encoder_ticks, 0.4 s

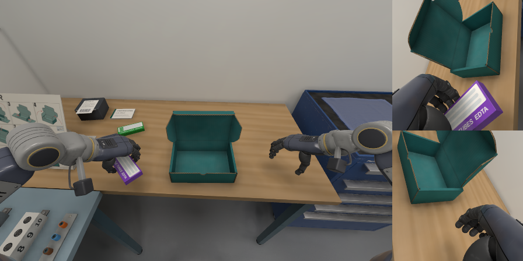R joints 85 69 -75 108 88 -76 -24, 423 -299 131, 0 0 -100, 75 67 0, 73, tips 15 3 125, 21 91 125, 4 91 126, -12 91 122, -27 89 109. L joints 80 76 -78 126 78 -69 -10, 406 220 156, 18 14 -97, -64 77 -1, 51, tips 15 -11 124, 21 -77 125, 4 -76 126, -13 -76 122, -28 -72 109. Torso joints 583. Base. Camera 114 -1 588, 71 0 -70, -1 -100 0
3016,2830,1194,3278,3054,1187,1778,73,15,3,125,21,91,125,4,91,126,-12,91,122,-27,89,109,2954,2915,1161,3478,2937,1266,1931,51,15,-11,124,21,-77,125,4,-76,126,-13,-76,122,-28,-72,109,583,0,0,2048

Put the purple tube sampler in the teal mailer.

3016,2830,1194,3278,3054,1186,1778,73,15,2,124,21,92,125,4,91,126,-12,91,122,-28,92,108,2751,3037,1216,3604,2811,1102,2475,36,14,-25,123,21,-72,125,4,-67,124,-13,-75,121,-27,-73,109,583,0,0,2048
